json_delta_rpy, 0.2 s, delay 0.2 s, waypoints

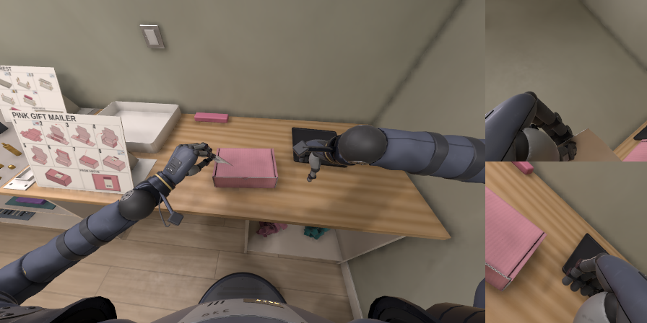R 453 -204 973, 0 0 -100, 100 0 0, 62, tips 15 8 124, 21 86 125, 4 85 126, -13 86 121, -27 87 110. L 469 98 1005, 67 -52 -53, -42 33 -85, 0, tips 14 -42 123, 19 -52 125, 4 -53 125, -12 -46 120, -28 -50 109. Base. Head 0 49. Camera 128 0 1373, 66 0 -75, 0 -100 0

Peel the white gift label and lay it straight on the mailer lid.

{"right": {"grip": 0.55, "thumb": {"thumb_x": 0.0, "thumb_y": 5.0, "thumb_z": 0.0}, "index": {"index_x": 0.0, "index_y": -5.0, "index_z": 0.0}, "middle": {"middle_x": 0.0, "middle_y": -5.0, "middle_z": 0.0}, "ring": {"ring_x": 0.0, "ring_y": -5.0, "ring_z": 0.0}, "little": {"little_x": 0.0, "little_y": -1.0, "little_z": -1.0}}, "left": {"position": {"x": 10.0, "y": -20.0, "z": 0.0}, "rotation": {"roll": 0.0, "pitch": 0.0, "yaw": 6.0}, "thumb": {"thumb_x": 4.0, "thumb_y": -13.1, "thumb_z": -5.1}, "index": {"index_x": 0.4, "index_y": 12.8, "index_z": -5.6}, "middle": {"middle_x": 0.5, "middle_y": 5.0, "middle_z": -2.5}, "ring": {"ring_x": -0.6, "ring_y": 0.5, "ring_z": -0.3}, "little": {"little_x": 0.3, "little_y": -0.6, "little_z": -0.1}}}
